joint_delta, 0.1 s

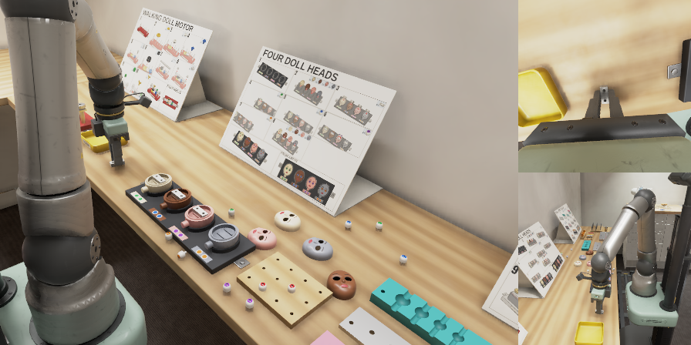R joints -49 10 4 120 -1 50 -117, 289 321 18, 0 0 -100, -17 -99 0, 14. Torso joints 325. Base. Camera -98 -594 558, 60 61 -52, 73 -68 5

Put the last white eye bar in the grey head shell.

R503488501488501524498498 B500500500
